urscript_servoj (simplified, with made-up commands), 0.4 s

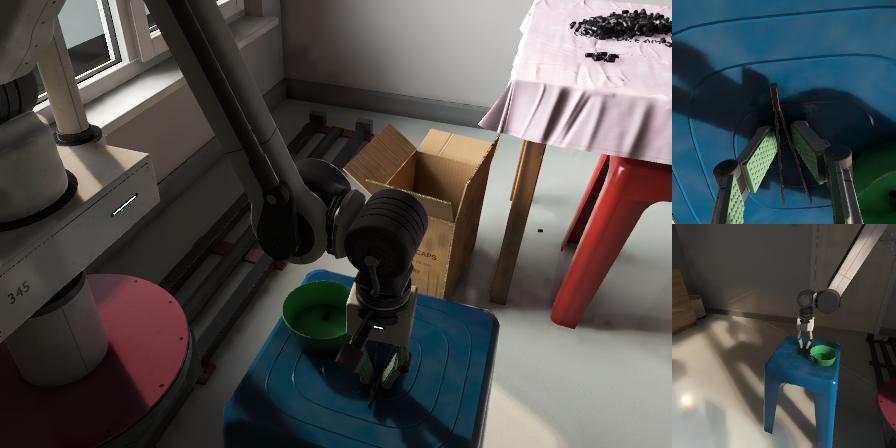R joints 3 47 155 3 91 -98, 631 -22 496, -1 5 -100, -100 -8 0, 16. Torso joints 37. Base. Camera 741 -491 1097, -28 76 -59, 94 34 0
servoj([0.0569, 0.8179, 2.6979, 0.0494, 1.5809, -1.7080])
rq_move(223)
set_torso([0.037])
set_base([0.000, 0.000, 0.0000])

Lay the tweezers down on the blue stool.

servoj([0.0570, 0.8288, 2.7064, 0.0495, 1.5814, -1.7076])
rq_move(224)
